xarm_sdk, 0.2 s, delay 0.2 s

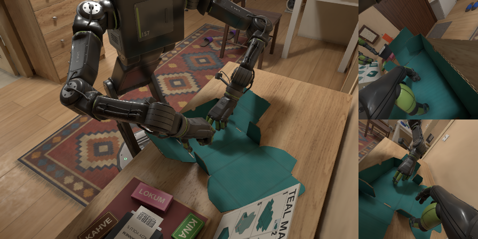R 559 -134 139, 0 11 -99, 4 99 11, 45, tips 15 20 124, 24 81 126, 6 79 125, -10 40 66, -21 39 60. L 450 51 17, 9 0 -100, -4 100 0, 65, tips 15 -5 124, 23 -83 124, 7 -89 125, -10 -40 65, -21 -39 59. Base. Camera 1005 -491 752, -62 41 -67, 57 82 -3
right.set_servo_cartesian([558.6, -134.0, 138.9, 173.7, -0.1, 177.6])
right.set_gripper_position(395)
right.move_thumb(15.3, 20.3, 124.4)
right.move_index(23.7, 81.1, 125.6)
right.move_middle(6.2, 78.6, 125.4)
right.move_ring(-9.5, 40.0, 66.4)
right.move_little(-21.1, 39.2, 59.6)
left.set_servo_cartesian([450.0, 51.5, 17.2, -179.9, 5.2, -177.8])
left.set_gripper_position(580)
left.move_thumb(14.9, -5.4, 124.3)
left.move_index(22.9, -82.7, 124.3)
left.move_middle(6.6, -89.0, 125.2)
left.move_ring(-9.6, -40.4, 65.3)
left.move_little(-21.3, -39.3, 58.5)
base.move(0.0, 0.0, 0.0)

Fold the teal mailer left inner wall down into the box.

right.set_servo_cartesian([564.2, -119.2, 92.7, 179.9, 0.4, 177.5])
right.set_gripper_position(221)
right.move_thumb(15.3, 28.2, 124.4)
right.move_index(23.8, 66.1, 125.6)
right.move_middle(6.2, 66.6, 125.4)
right.move_ring(-9.6, 40.4, 66.1)
right.move_little(-20.4, 38.6, 59.8)
left.set_servo_cartesian([447.8, 56.0, 1.7, -182.2, 5.1, -178.0])
left.set_gripper_position(606)
left.move_thumb(15.0, -5.8, 124.3)
left.move_index(24.0, -88.9, 125.0)
left.move_middle(6.5, -88.8, 125.2)
left.move_ring(-9.7, -40.4, 65.0)
left.move_little(-20.6, -39.3, 57.9)
base.move(0.0, 0.1, 0.0)
